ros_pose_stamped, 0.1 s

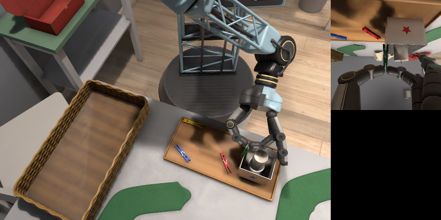R 693 55 130, 81 -26 -53, 33 94 4, 2, tips 0 -14 158, 30 96 176, 0 11 160, -30 96 176. Camera 1000 -106 889, -49 -9 -87, -3 100 -9
pose: {position: {x: 0.6931, y: 0.0554, z: 0.1300}, orientation: {x: 0.158, y: 0.860, z: -0.064, w: 0.482}}
gripper: {position: 0.0021}
thumb: {thumb_x: 0.0000, thumb_y: -0.0144, thumb_z: 0.1580}
index: {index_x: 0.0303, index_y: 0.0958, index_z: 0.1759}
middle: {middle_x: 0.0000, middle_y: 0.0110, middle_z: 0.1602}
ring: {ring_x: -0.0303, ring_y: 0.0958, ring_z: 0.1763}

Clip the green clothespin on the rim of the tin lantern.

gripper: {position: 0.0000}
thumb: {thumb_x: 0.0000, thumb_y: -0.0139, thumb_z: 0.1570}
index: {index_x: 0.0303, index_y: 0.0948, index_z: 0.1759}
middle: {middle_x: 0.0000, middle_y: 0.0095, middle_z: 0.1592}
ring: {ring_x: -0.0303, ring_y: 0.0960, ring_z: 0.1759}
